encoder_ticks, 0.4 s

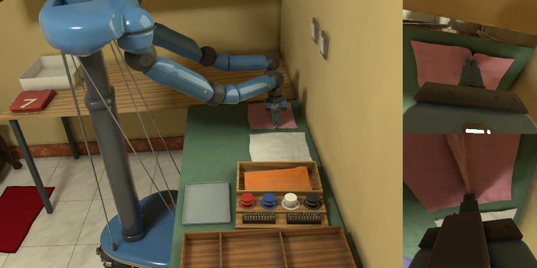R joints -18 43 48 -1 -89 -58, 647 -29 804, 2 0 -100, 97 -24 2, 2. L joints -5 50 34 0 -83 -98, 694 158 803, 1 0 -100, 97 -23 1, 2. Torso joints 639. Base. Camera 97 -1543 1798, 11 83 -54, 98 -18 -9
1839,2536,2590,2042,1030,1389,2,1987,2615,2438,2049,1098,931,2,639,0,0,2048

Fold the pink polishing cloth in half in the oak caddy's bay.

1826,2486,2776,2012,940,1396,0,1990,2532,2691,2058,981,929,0,639,0,0,2048
